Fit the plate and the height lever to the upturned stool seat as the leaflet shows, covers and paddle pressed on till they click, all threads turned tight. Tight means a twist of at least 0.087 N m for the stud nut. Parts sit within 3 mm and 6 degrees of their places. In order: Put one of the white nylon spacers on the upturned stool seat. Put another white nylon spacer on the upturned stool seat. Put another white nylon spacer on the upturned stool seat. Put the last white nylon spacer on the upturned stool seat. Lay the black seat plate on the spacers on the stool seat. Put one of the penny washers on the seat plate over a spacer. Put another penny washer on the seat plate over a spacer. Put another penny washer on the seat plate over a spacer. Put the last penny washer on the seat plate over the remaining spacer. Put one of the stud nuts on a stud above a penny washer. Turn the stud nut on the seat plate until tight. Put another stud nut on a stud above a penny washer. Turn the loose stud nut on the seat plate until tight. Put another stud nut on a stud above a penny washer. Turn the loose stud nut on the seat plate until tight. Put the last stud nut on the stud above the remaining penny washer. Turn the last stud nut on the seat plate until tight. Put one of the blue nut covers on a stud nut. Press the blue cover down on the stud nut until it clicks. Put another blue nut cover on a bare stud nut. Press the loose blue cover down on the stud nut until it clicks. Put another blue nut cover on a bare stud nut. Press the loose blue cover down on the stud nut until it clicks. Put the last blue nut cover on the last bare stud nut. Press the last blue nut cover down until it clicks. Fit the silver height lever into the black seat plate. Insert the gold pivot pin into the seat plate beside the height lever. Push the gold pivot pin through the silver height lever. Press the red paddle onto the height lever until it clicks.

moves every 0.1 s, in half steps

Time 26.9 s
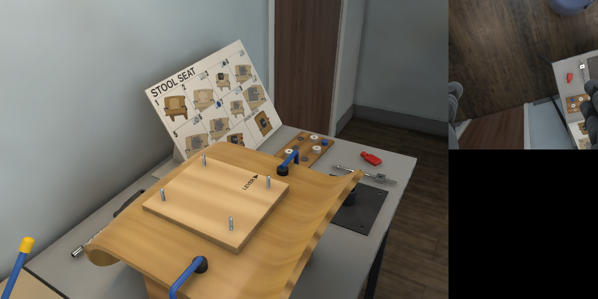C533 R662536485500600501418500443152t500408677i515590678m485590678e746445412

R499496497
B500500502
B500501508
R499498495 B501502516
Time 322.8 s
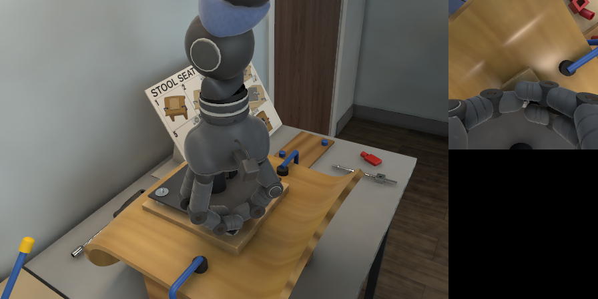C533 R497600355500600500404500473000t500489659i515500657m485512661e569482430

Rt500497500i500503500m500504500
Rt500497500i500504500m500505500
Rt500494499i500512501m500507500
R503496499i500513502m500503499
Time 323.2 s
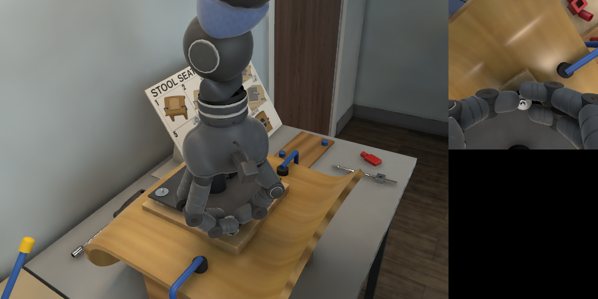C533 R497600354500600500404500473007t500483659i515508658m485518661e568482430

Rt500497499i500510502
Ri500506502m500498500
Rt500501500m500498500
Rm500498500
hold
R503494499
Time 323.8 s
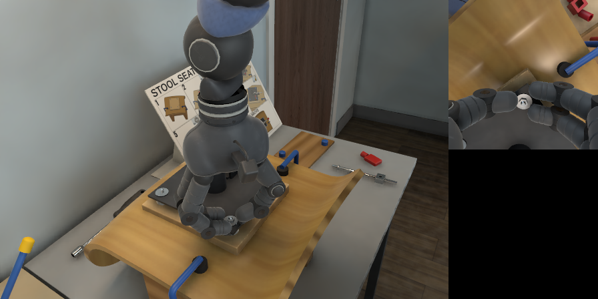C533 R497600354500600500404500473011t500482659i515516660m485517660e569482430

R503492499
R502490497
R502488497
R503488499
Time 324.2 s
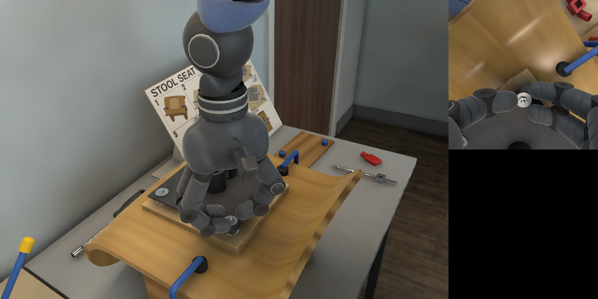C533 R497599354500600500404499473011t500482659i515516660m485516660e569481430

R503492499
hold
hold
R503480502i500501500e510490499
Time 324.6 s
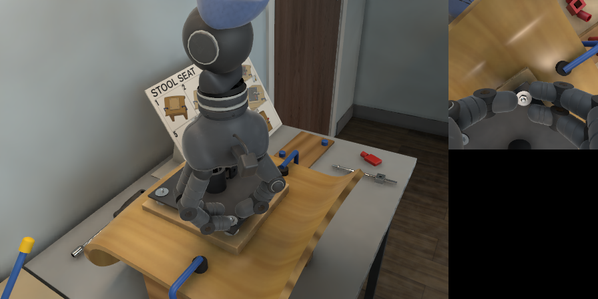C533 R497598354500600499404500473011t500482659i515516660m485516660e569481430

R505464507500498500500e529464489
R513454526500488500500e552456490
R520456549500476500500e567468504
R525460570500466500500e582460501
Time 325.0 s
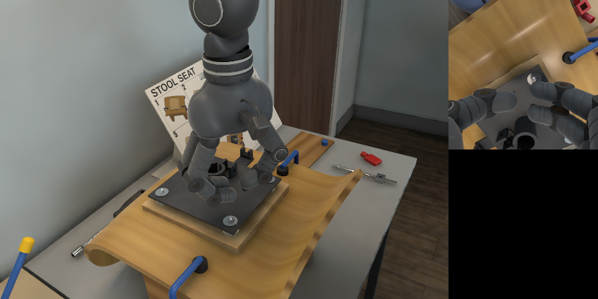C533 R500589362500600499408499461012t500482659i515517660m485516660e580472429

R530464584500462500500e590464501
R532462592500460500500e593478507
R533462595500458500500
R534464598503458499500
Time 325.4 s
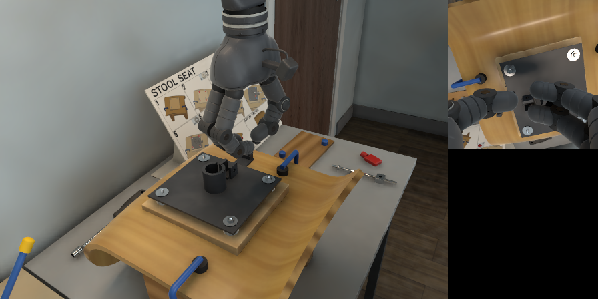C533 R505583379499600498421498438012t500482659i515517660m485516660e600467430

R535466599503458499500
R535474599503456499500
R535486599503456499500e561486491
R534504601503458499500e548504505
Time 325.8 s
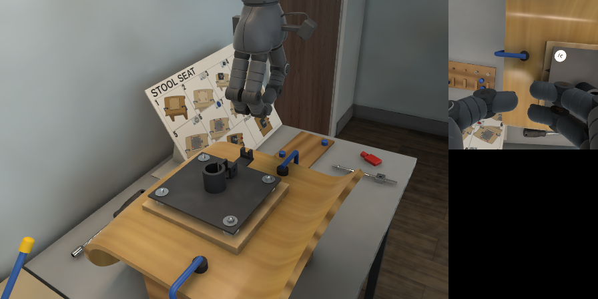C533 R513578404500600498449499414012t500482659i515517660m485516660e617464429

R534522598503458499500e539518516
R532544590503456499500
R529560581503456499500
R525572570503458499500
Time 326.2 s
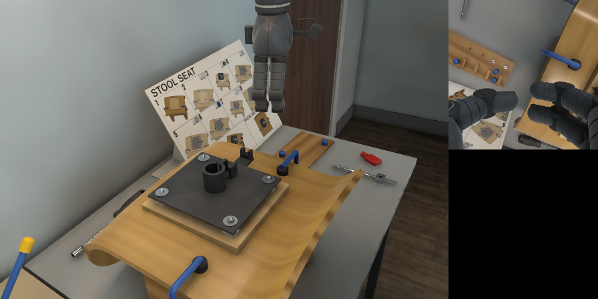C533 R520589423500600498478498402012t500482659i515517660m485516660e625468432

R522584559502458501500
R518592549502456501500
R516594544502456501500
R515596538503458502500
